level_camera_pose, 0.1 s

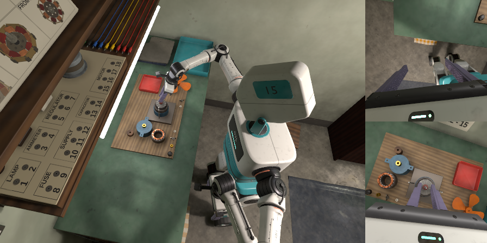R -65 1094 867, -34 94 0, 2 0 100, 30. L 190 1023 240, 0 100 0, -9 0 100, 128. Base. Camera 2103, 5 84 54, 100 -6 0
R484773467466594500502500600030 L548756310500600500491500600128 B500500500

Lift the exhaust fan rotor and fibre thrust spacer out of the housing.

R484773467466594500501500600000
